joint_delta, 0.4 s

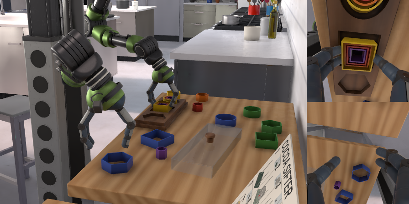R joints 62 -9 124 40 -102 116, 290 -472 967, 0 1 -100, -96 -26 0, 68, tips 0 -43 145, 12 42 147, -12 42 147. L joints -27 -43 129 -20 -51 -147, 249 169 874, 0 0 -100, 100 -3 0, 55, tips 0 37 145, 12 -36 146, -12 -36 147. Torso joints 715. Base. Camera 653 -1268 1336, -28 91 -29, 96 30 0

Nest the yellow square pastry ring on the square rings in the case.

R500500500500500500501t500500500i500501500m500500500 L499502487496510506496t500500500i500500500m500500500 B500500500
